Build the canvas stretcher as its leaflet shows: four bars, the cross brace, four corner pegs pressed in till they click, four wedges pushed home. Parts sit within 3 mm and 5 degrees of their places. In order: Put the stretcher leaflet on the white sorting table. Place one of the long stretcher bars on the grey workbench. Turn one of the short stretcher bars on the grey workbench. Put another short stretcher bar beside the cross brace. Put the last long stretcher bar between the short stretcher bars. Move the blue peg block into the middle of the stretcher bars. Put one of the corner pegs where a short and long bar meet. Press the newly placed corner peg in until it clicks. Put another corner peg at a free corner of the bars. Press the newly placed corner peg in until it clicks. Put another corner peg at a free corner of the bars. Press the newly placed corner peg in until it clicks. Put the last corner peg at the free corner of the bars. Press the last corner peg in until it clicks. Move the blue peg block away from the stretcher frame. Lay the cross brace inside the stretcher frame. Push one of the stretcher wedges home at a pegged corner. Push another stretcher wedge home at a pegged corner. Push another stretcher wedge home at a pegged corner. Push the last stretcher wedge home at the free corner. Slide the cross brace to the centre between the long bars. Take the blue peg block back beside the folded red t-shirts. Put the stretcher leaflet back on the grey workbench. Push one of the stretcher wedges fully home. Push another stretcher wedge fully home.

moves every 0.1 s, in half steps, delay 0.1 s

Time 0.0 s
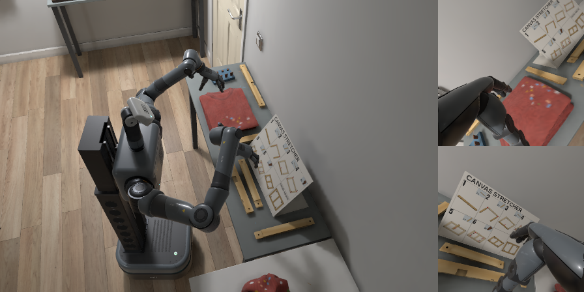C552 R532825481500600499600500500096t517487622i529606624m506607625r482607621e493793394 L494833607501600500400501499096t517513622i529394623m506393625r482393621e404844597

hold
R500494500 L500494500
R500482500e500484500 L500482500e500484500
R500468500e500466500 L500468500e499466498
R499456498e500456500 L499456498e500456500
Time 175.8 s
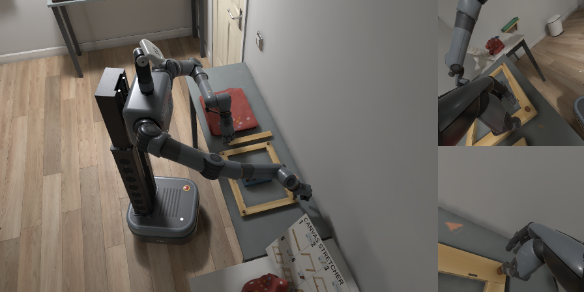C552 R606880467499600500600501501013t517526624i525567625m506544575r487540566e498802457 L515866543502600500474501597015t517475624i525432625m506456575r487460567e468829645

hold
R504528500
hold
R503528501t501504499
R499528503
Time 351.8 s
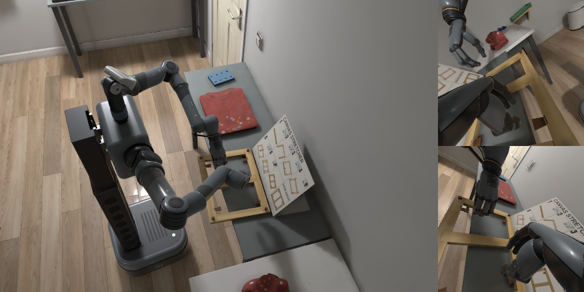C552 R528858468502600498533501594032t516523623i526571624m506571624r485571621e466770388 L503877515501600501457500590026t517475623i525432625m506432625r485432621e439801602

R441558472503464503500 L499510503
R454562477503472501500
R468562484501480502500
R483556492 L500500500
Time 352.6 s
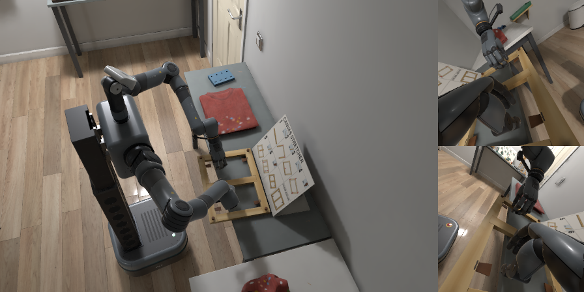C552 R513881461500600501504499600032t516523623i526571624m506571624r485571621e469775388 L503881515502600501457500590026t517475623i525432625m506432625r485432621e439802602

hold
hold
R500514500 L500512500
R497528499499500498500 L502526499500502500500
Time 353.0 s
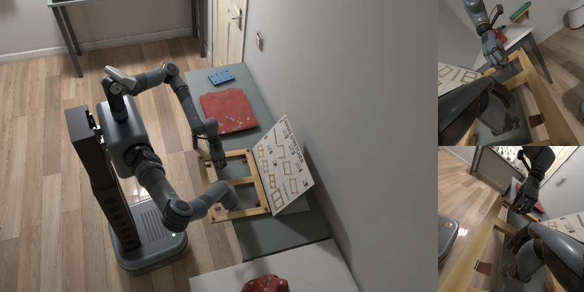C552 R513882461500600501504499600032t516523623i526571624m506571624r485571621e469776388 L503881515502600501457500590026t517475623i525432625m506432625r485432621e439802602

R496530500 L501530497
R496526500 L498524496
R495516498 L495514498
R493508499 L491508500
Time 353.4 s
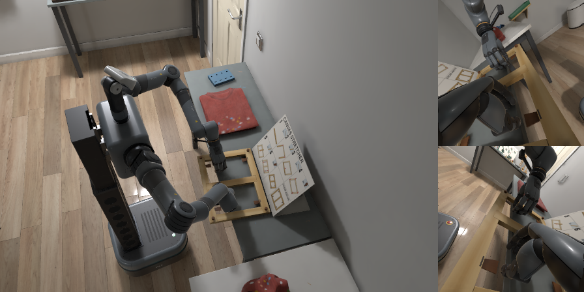C552 R512888461501600500504500600032t516523623i526571624m506571624r485571621e471779388 L503887515502600501457500590026t517475623i525432625m506432625r485432621e440805600

R490504498 L491502500
R490502498 L493500499
R494500496 L493500499
R494500496 L493500499
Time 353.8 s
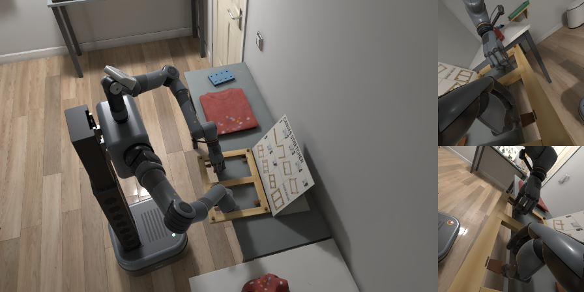C552 R511889460501600500504500600032t516523623i526571624m506570624r485571621e471779388 L501887515502600501457500590026t517475623i525432625m506432625r485432621e439806601

L496500500
R500500500
R505498502 L504500500
R510498502 L510500502
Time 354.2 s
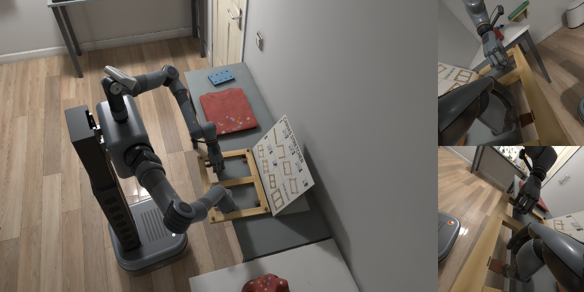C552 R510889460501600500504500600032t516523623i526571624m506570624r485571621e470779388 L501887515502600501457500590026t517475623i525432625m506432625r485432621e439806601

hold
R503500501 L503498501
hold
hold
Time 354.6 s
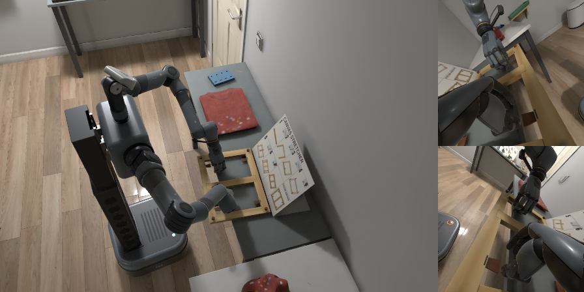C552 R511889460501600500504500600032t516523623i526571624m506570624r485571621e471779388 L502887515502600501457500590026t517475623i525432625m506432625r485432621e439806601

L500500500
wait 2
R503478501t500497500i500503500m500504500r500503500 L503480501t500503500i500497500m500497500r500497500
R505456502t500491500i501509500m500509500r499509500 L505460502t500509500i501491500m500492500r499491500
R510444498499502503500t500486500i501514500m500514500r499513500 L506448508499498498500t500514500i501486500m500487500r499487500
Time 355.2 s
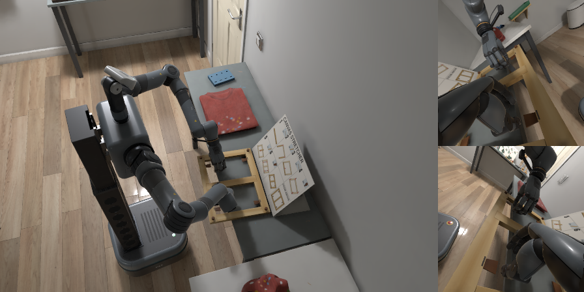C552 R512886461501600500504500600035t516521623i526573624m506573624r485573621e470778388 L503884515502600501457500590030t517476623i526430625m506430625r485430621e439805601

R516438491499504503500t500488500m500511500r499511500 L502444519499494498500m500489500r499489500
R531432472500510500500 L496442544500486500500
R544432451500518500500i500502500 L490444566500478500500e451458547
R550430442501520502500 L487446578500476500500i500499500
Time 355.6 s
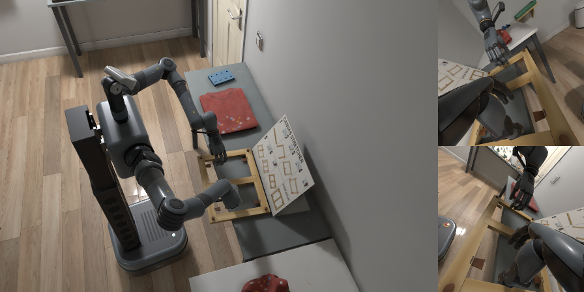C552 R518872456500600500510500600061t516508624i527585624m506585624r484585621e465771387 L503872522503600500450501587054t517489623i527418625m506417625r484417621e435799606

R550430442501520502500 L486446579500476500500
R553432443500520500500 L486444579500476500500
R551434444500520500500 L486446579499476503500
R540448453500516500500 L487446578499476503500
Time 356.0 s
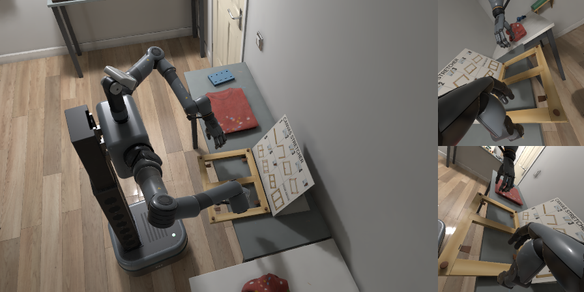C552 R529856443500600500525500597062t516507624i527585625m506586624r484586621e458764386 L499859540503600500435502576056t517489623i527417625m506417625r484417621e421790616

R527464468500510500500 L489448573500476500500
R517480484498506501500 L491460557500480500500
R506492495 L492472541501488502500
R502500499500500500500 L497486523501494502500
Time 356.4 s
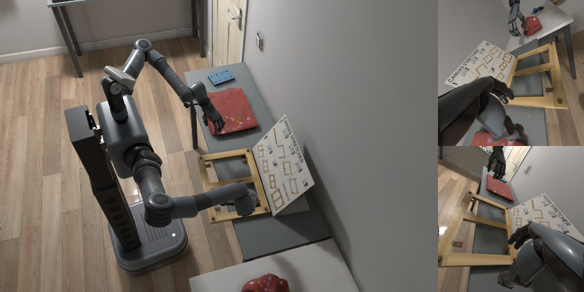C552 R534849437500600500532500595062t516507624i527585625m506586624r484586621e455762386 L497849554503600500423503564056t517489623i527417625m506417625r484417621e407782621

hold
L501498502
hold
hold
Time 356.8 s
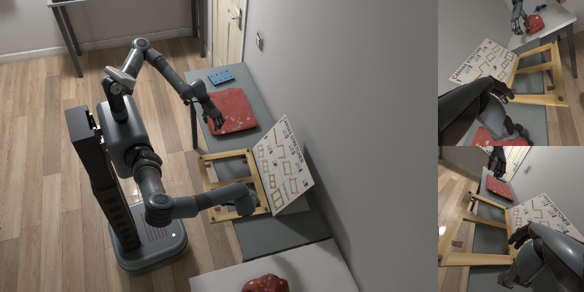C552 R534849437500600500532500595062t516507624i527585625m506586624r484586621e455762386 L497848556503600500422502563056t517489623i527417625m506417625r484417621e405780621

hold
R500500500
hold
hold
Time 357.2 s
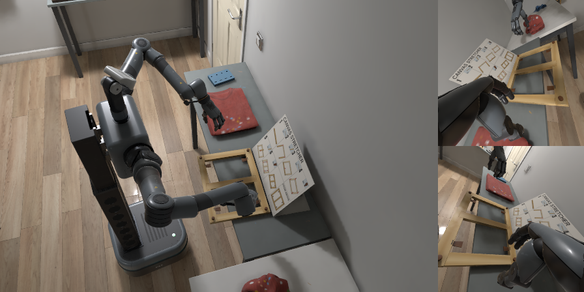C552 R534849437500600500532500595062t516507624i527585625m506586624r484586621e455762386 L497848556503600500422502563056t517489623i527417625m506417625r484417621e405780621

hold
hold
hold
